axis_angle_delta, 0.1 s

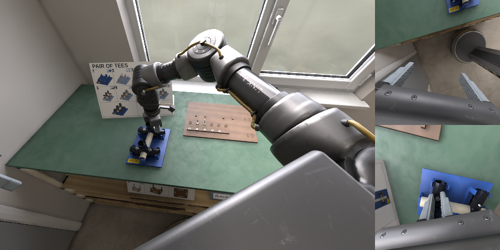R 590 -89 77, 0 0 -100, -99 12 0, 15. L 420 291 333, 0 0 -100, -87 -50 0, 110. Base. Camera 119 -32 655, 57 -27 -77, -43 -90 0

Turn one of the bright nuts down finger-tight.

right position: -0.2 0.1 0.0; rotation: 0.00 0.00 -1.00 21.7; gripper: 0.9
left position: 0.0 0.0 0.0
base: 0.0 0.0 0.0
